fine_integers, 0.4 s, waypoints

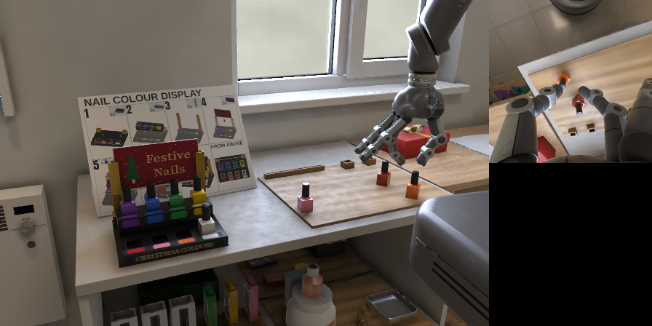R 621 -154 921, 0 0 -100, 22 98 0, 28, tips 0 -26 176, 30 125 157, 0 25 178, -30 122 159. Camera -232 450 1260, 92 -20 -34, -21 -98 -1
62121,-15366,92127,-3463,-31223,17,2782,0,-2637,17577,3034,12463,15710,0,2475,17809,-3034,12239,15910

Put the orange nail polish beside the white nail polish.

62481,-17449,90616,-3506,-31262,93,2858,0,-2756,17586,3034,12385,15698,0,2419,17807,-3034,12562,15591
